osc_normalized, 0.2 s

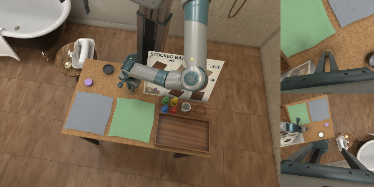R 390 -177 1302, 0 0 -100, 0 -100 0, 128. L 442 126 825, 0 0 -100, 1 -100 0, 15. Base. Camera 824 390 1858, -34 -17 -92, -49 87 2

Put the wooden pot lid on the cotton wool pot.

[0.000, 0.000, 0.000, 0.000, 0.000, 0.000, -1.00, 0.005, 0.003, 0.005, 0.000, 0.000, 0.000, 1.00, 0.000, 0.000, 0.000]
